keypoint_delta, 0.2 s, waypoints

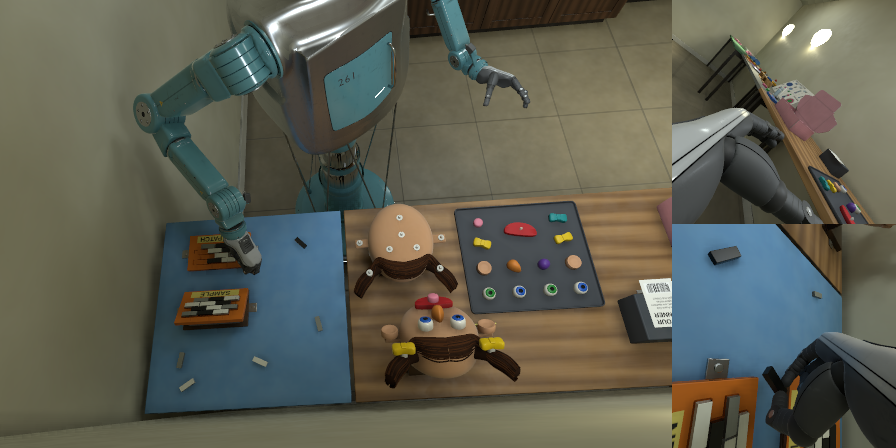R -321 1069 327, -47 87 -14, 68 25 -69, 2, tips 18 34 107, 18 57 108, 6 45 65. L 446 1035 808, 0 0 -100, -100 -2 0, 96, tips 15 12 123, 21 -106 124, 4 -106 125. Base. Camera 1114, -5 92 38, 100 6 0

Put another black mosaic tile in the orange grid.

R474500506505502514494499517t500503499i501497498m500500500 B500500500
